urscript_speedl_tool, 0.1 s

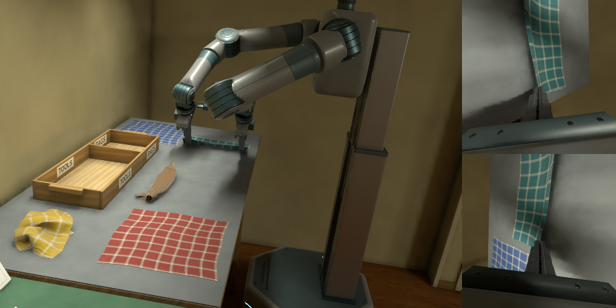R -125 573 1746, 8 85 52, -12 52 -84, 2. L 105 573 1714, 7 85 51, 12 -52 85, 2. Base. Camera 604, 3 34 94, 99 -10 0

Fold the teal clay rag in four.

speedl(in_tool([0.006, 0.048, -0.015, 0.16, -0.02, -0.08]), a=5) # right
rq_move(255) # right
speedl(in_tool([-0.003, -0.053, -0.007, -0.16, 0.02, 0.02]), a=5) # left
rq_move(255) # left
set_base([0.000, 0.000, 0.00])
